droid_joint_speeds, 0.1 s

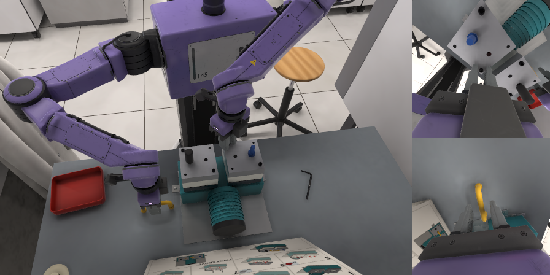R joints 97 74 78 121 -59 -102 -1, 427 -291 59, 0 0 -100, -99 17 0, 39. L joints 145 0 58 103 -14 -72 115, 365 -60 170, 0 0 -100, 42 -91 0, 19. Torso joints 655. Base. Camera 770 -243 807, -56 17 -81, 30 95 -1

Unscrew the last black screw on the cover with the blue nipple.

[-0.01, -0.01, 0.00, -0.01, -0.01, 0.01, 0.00, 0.58, -0.56, 0.27, 0.44, 0.01, -0.53, -0.45, -1.64, 0.80, 0.004, 0.000, 0.000, 0.00]
